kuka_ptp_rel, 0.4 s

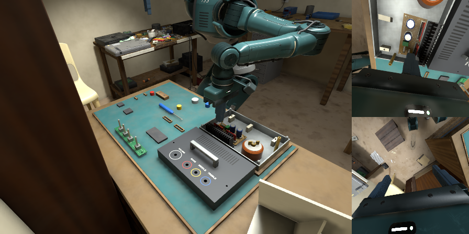R joints 139 52 -109 114 -55 97 -121, 357 -215 307, 0 0 -100, 0 100 0, 110. L joints 106 113 -106 110 -96 91 112, 251 554 73, 0 0 -100, 91 41 0, 0. Torso joints 358. Base. Camera 501 1058 477, -16 -80 -58, -97 24 -6

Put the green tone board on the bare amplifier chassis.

R: PTP_REL {A1 0.16, A2 0.02, A3 0.09, A4 -0.12, A5 0.15, A6 0.21, A7 -0.05}
L: PTP_REL {A1 1.39, A2 -1.11, A3 1.16, A4 -2.55, A5 0.14, A6 1.53, A7 -1.64}
L: GRIP(7.9)
SET_torso({t1 -1.6})
